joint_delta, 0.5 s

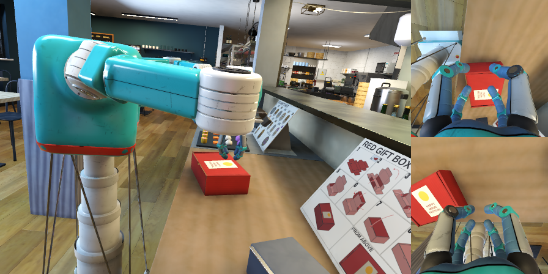R joints 68 62 -57 123 87 -88 -131, 397 -207 950, 7 10 -99, -90 -41 -11, 28, tips 0 -21 123, 20 0 123, 0 21 123, -20 0 123. L joints 77 66 -68 123 90 -81 -61, 396 207 955, 7 -9 -99, 71 71 -2, 50, tips 0 32 123, 32 0 123, 0 -31 124, -32 0 123. Torso joints 426. Base. Camera 150 -870 1180, 23 94 -26, 97 -22 10

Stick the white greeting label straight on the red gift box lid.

done
